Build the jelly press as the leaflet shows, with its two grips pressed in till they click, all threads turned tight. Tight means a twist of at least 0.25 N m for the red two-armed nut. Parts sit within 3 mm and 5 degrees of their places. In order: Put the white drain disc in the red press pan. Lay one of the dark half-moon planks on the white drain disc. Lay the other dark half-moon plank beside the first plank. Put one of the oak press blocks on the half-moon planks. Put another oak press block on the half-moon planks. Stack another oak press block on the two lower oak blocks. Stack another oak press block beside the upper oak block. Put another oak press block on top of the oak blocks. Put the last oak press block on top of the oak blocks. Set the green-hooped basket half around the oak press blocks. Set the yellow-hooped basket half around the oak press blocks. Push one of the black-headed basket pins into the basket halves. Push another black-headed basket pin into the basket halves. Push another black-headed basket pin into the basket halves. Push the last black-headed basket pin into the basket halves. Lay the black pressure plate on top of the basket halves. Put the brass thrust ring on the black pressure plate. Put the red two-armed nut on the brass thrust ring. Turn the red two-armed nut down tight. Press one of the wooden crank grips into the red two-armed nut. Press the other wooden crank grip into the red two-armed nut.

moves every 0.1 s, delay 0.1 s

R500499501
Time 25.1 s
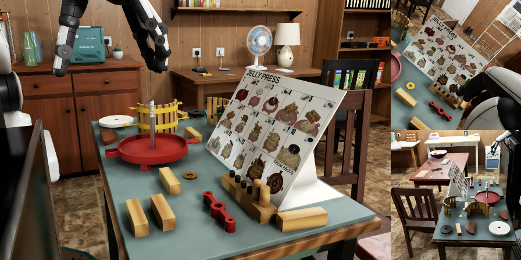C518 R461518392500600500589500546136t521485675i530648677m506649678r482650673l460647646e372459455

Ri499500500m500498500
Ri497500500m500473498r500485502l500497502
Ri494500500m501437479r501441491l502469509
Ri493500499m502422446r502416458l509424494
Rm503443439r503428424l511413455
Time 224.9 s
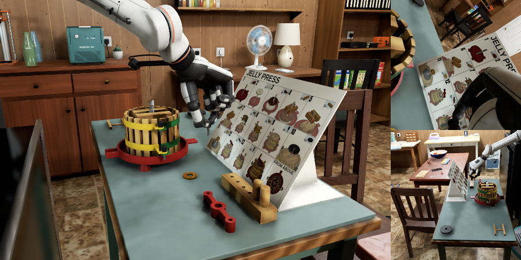C518 R508564453525596489556495582001t525549654i526580657m509563591r485559582l469559574e382462439

R466473536500511501500
R467478536500511501500
R468482535500510501500
R470487533500510501500
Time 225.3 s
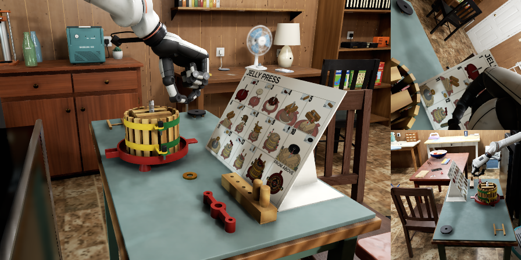C518 R493552469523596484569495572001t525549654i526580657m509563591r485559582l469559574e361458443

R472492530501510501500
R473495529501509501500
R473498529500509501500
R473500529500509501500
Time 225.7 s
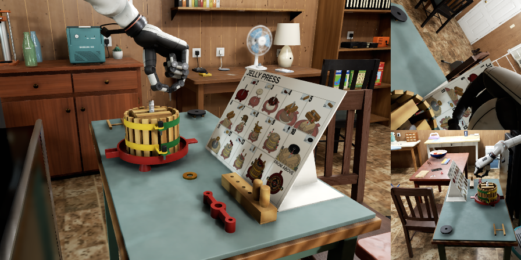C518 R481548482520596482579495562001t525549654i526580657m509563591r485559582l469559574e349457441

R473503528500509501500
R473506529500510500500
R472510531500510500500
R474510529501509500500
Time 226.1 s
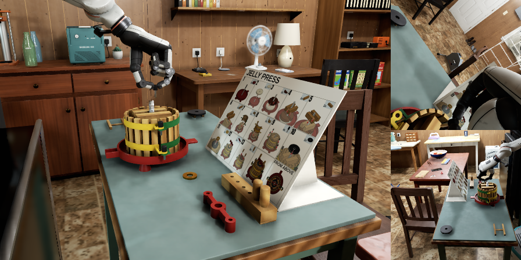C518 R468550496518596479587495550001t525549654i526580657m509563591r485559582l469559574e345457438

R476511526501509500500
R483512518500506501500
R492513509
R498510502500501501500
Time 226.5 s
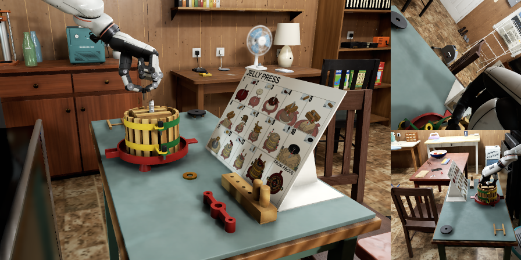C518 R458554507516596477592494539001t525549654i526580657m509563591r485559582l469559574e348457439

hold
R500500499
hold
hold
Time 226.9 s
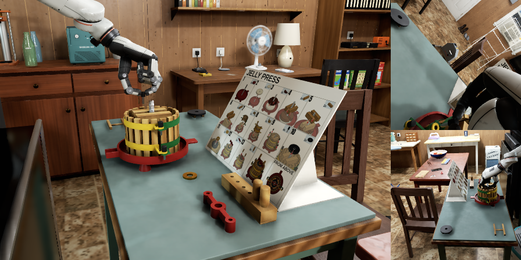C518 R457557508515596477592495538001t525549654i526580657m509563591r485559582l469559574e349457440

hold
R500500499
R501500498
hold
R500500499
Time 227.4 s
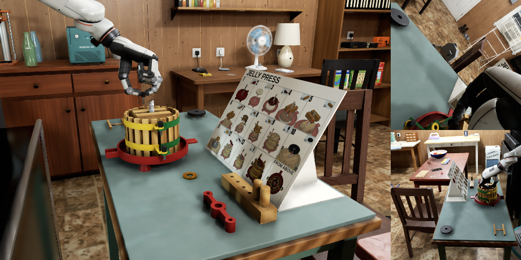C518 R458557507514596477592495538001t525549654i526580657m509563591r485559582l469559574e349457440

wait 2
R500500500
R500502499
R500504499501500499500
R500505499
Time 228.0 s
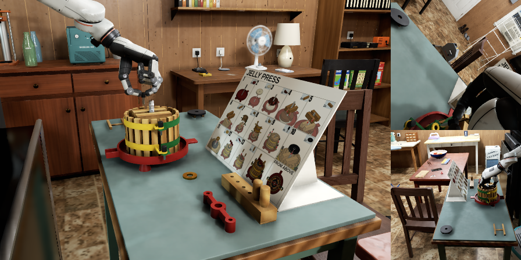C518 R458558507514596477592495538001t525549654i526580657m509563591r485559582l469559574e349457440

R500504499
R500504499500500499500
R500504499
R500504499
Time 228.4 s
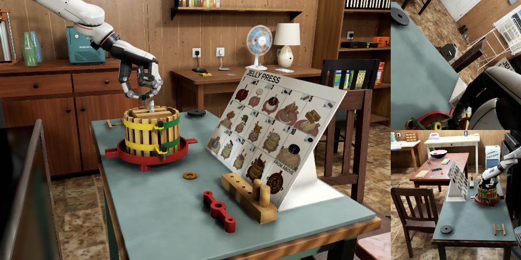C518 R458560507516596478592494538001t525549654i526580657m509563591r485559582l469559574e349457440

R500505499
R500505499
R500504499
R500504499501500499500
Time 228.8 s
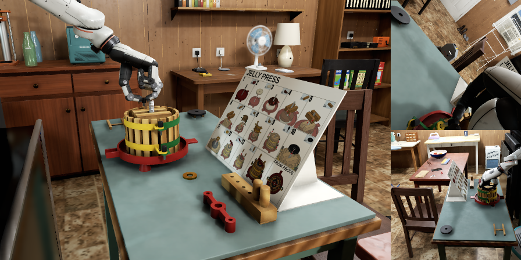C518 R458562507516596478592494538001t525549654i526580657m509563591r485559582l469559574e350457441

R500504499
R500504499t502504499m500501500r500501499
R500504499
R499504500
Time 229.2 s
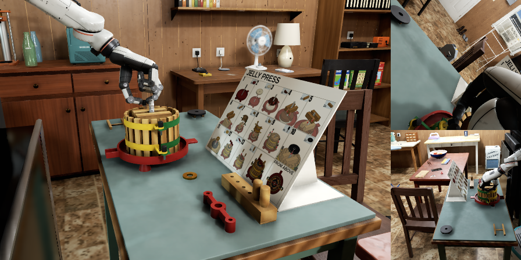C518 R458564507517596479592493538001t525549654i526580657m509563591r485559582l469559574e351457441

R499504500
R500505500
R500505500
R499505500
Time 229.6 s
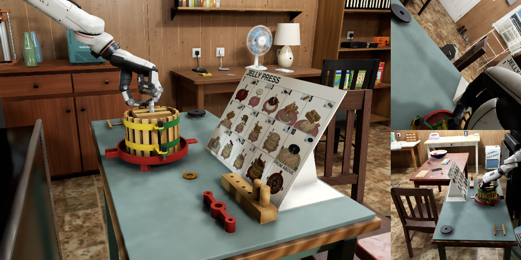C518 R458567507517596478592493538001t526550655i526580657m509564591r486560582l469559574e351457442

R499504500
hold
hold
hold
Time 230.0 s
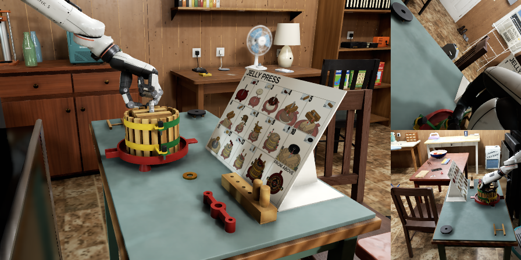C518 R458568507517596478592493538001t526550654i526580657m509564591r486560582l469559574e352457443

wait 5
R500499499t500502499i500497498
Rt500501500i500499500
R500498500t500499500i500501500
R500497500t500499500i500502500
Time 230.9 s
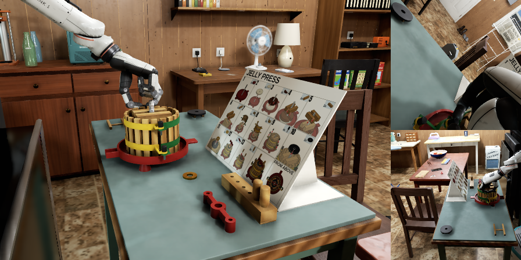C518 R458568507517596479592493538001t525549655i526580657m509564591r486560582l469559574e352457443

R500492499t500498500i500502500
R500487500t500497500i500502500
R503487508500499501500t500494500i499507500m500499503r500499502l500499502
R507492517501498501500t499489501i498512499m500499507r500497504l501497504
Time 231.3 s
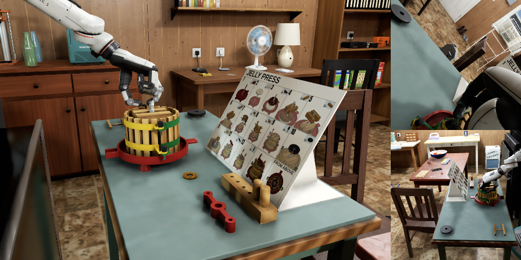C518 R458565508517596479592492538005t525547655i526583658m509564591r486560582l469559574e351457442

R512499525501497502500t498485503i498516499m500500509r501496505l501497505
R514505532502496502500t495484511i497517507m500500508r500499508l501497505
R516509537502496502500t496486517i497517518m500499507r500500506
R517510539503496501500t502483517i498517519r499501505l501500502
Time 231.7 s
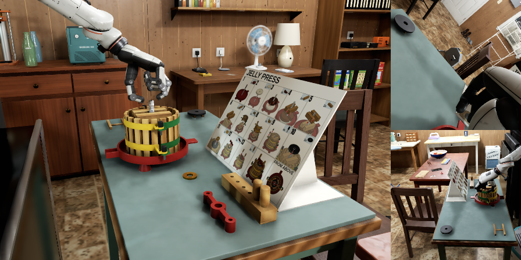C518 R462564518515597480591495542028t523532659i524600658m509563600r486556587l470555579e358457448

R518510540503495501500t503485510i500512511r500500503l501500502
R518510541504495502500t500482504i500515504m500500501l501500502
R518511541504496502500t499489501r500500502l500500502
R518511541504496501500t501494501l500501502
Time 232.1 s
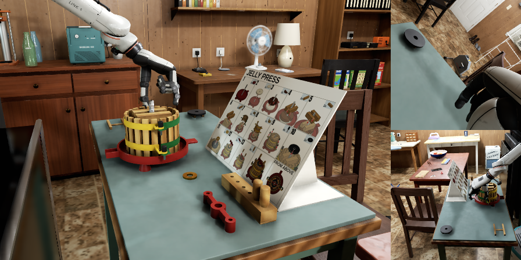C518 R470569536512598484588497547058t524512676i522620677m509562605r486557593l470554582e369461460

R518510541504495501500t500499500
R518510541504495501500t498500500
R518510541504495501500
R518510540504495501500
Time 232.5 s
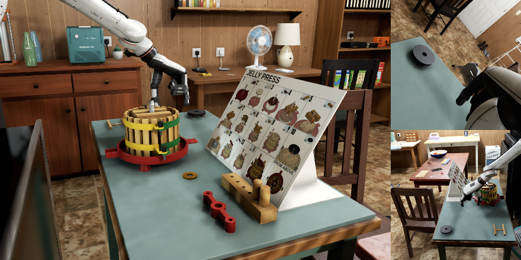C518 R478575555510599488585498553067t523506677i521627678m509562605r486557594l470555584e380468472

R519510541504496501500
R519510540504496502500
R518510541504495502500
R518510540504495501500
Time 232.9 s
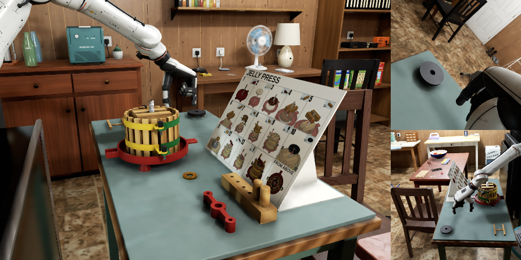C518 R485580573507599492581499558068t521505677i521627678m509562605r486557594l470555584e391478484

R518510541504496501500
R518510540504496501500
R517509537504496501500
R516508534504496501500
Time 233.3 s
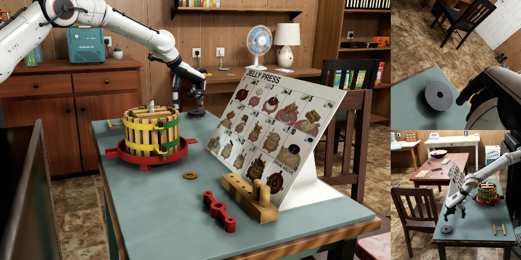C518 R493585591504600496577500563068t521505677i521627678m509562605r486557594l470555584e400494495

R514506529504497500500
R511505523504498500500
R508502517503498500500
R506502511
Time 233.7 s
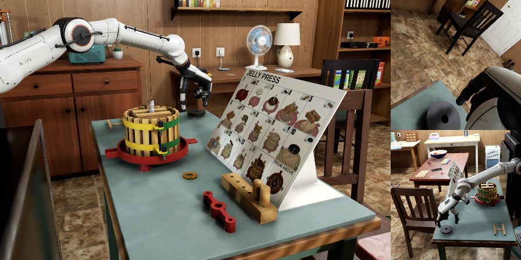C518 R499588604502600499574499567068t521505677i521627678m509562605r486557594l470555584e407512503

hold
hold
hold
R500498499501500500500
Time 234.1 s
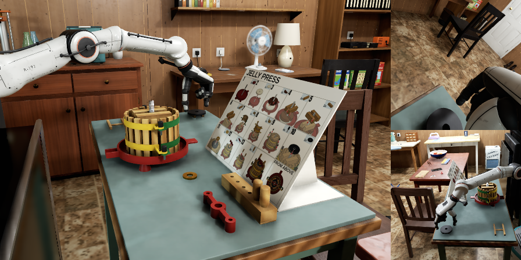C518 R500589608502600500573498568068t521505677i521627678m509562605r486557594l470555584e408518504

hold
hold
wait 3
R499498498
hold
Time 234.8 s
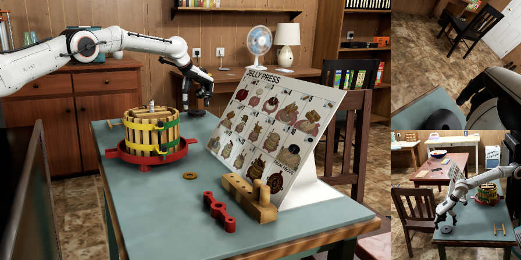C518 R500589608502600501573498568068t521505677i521627678m509562605r486557594l470555584e408518504

hold
hold
R499507499
R499515499
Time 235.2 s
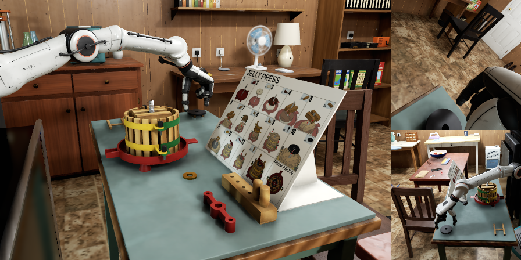C518 R500589608502600501573498568068t521505677i521627678m509562605r486557594l470555584e408517504

R499517499
R500512499
R499507498
hold
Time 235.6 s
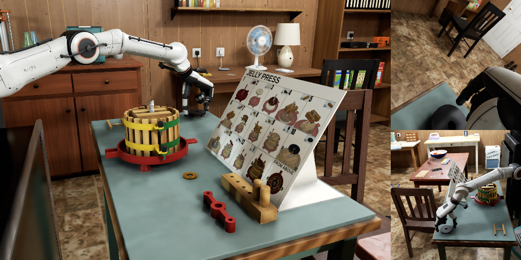C518 R500595608502600501573498568068t521505677i521627678m509562605r486557594l470555584e408519505

R500498499
R500498499
Rt500503500i500496500
Rt500505500i500494500
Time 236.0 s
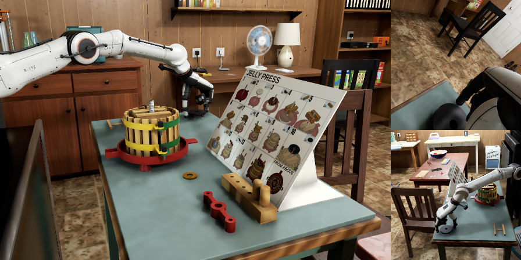C518 R500596608502600501573498568068t521505677i521627678m509562605r486557594l470555584e408519505

Rt500505500i500494500
Rt500505500i500494500
Rt500505500i500494500
Rt500505500i500494500
